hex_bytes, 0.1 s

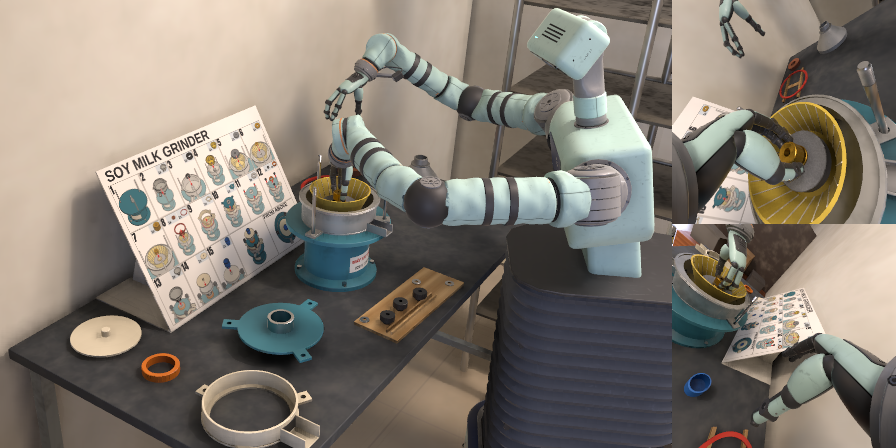R 55 696 1941, -14 99 -10, -78 -17 -60, 80, tips 13 -8 104, 18 84 106, 3 87 105. L 46 773 1640, 0 100 -1, 25 -1 -97, 28, tips 13 -18 104, 20 -59 105, 5 -60 106. Base. Camera 978, 2 46 89, 100 -5 0

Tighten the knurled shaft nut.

8008008008008008000228008008008008008008008008008008067F87F8811541A61800800800800800800800800800800800800
